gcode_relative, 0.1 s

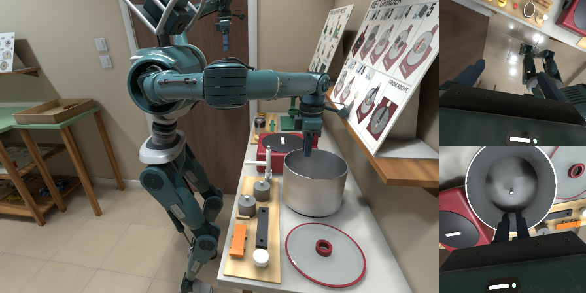R 501 -251 191, 0 0 -100, -12 -99 0, 15. L 232 346 464, 0 0 -100, 0 -100 0, 110. Base. Camera 306 -905 551, -11 88 -45, 99 8 -7

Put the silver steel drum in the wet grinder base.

T1 G91 G1 X8.4 Y-2.1 Z-3.8 A0.0 B0.0 C0.0 S36.2
